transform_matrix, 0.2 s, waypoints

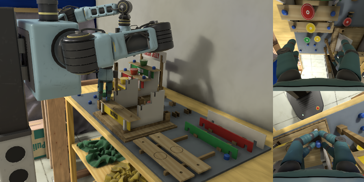R 288 82 103, -8 2 -100, 36 93 -1, 0, tips 18 -6 130, 19 7 130, -19 16 131, -19 -16 131. L 479 232 269, 0 0 -100, 0 -100 0, 112, tips 19 66 131, 19 -66 131, -19 -66 131, -19 66 131. Base. Camera -164 -862 477, 53 79 -31, 84 -55 3
right matrix: -0.931 0.356 -0.082 0.288 0.355 0.935 0.019 0.082 0.083 -0.011 -0.996 0.103; gripper: 0.000; thumb: 0.018 -0.006 0.130; index: 0.019 0.007 0.130; middle: -0.019 0.016 0.131; ring: -0.019 -0.016 0.131
left matrix: 1.000 0.000 -0.002 0.479 0.000 -1.000 -0.001 0.232 -0.002 0.001 -1.000 0.269; gripper: 0.112; thumb: 0.019 0.066 0.131; index: 0.019 -0.066 0.131; middle: -0.019 -0.066 0.131; ring: -0.019 0.066 0.131
base: 0.000 0.000 0.000

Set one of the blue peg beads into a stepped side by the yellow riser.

right matrix: -0.931 0.355 -0.081 0.288 0.355 0.935 0.020 0.082 0.083 -0.011 -0.996 0.100; thumb: 0.018 -0.003 0.129; index: 0.019 0.003 0.129; middle: -0.019 0.010 0.129; ring: -0.019 -0.010 0.129
left matrix: 1.000 0.000 -0.003 0.479 0.000 -1.000 -0.001 0.232 -0.003 0.001 -1.000 0.269
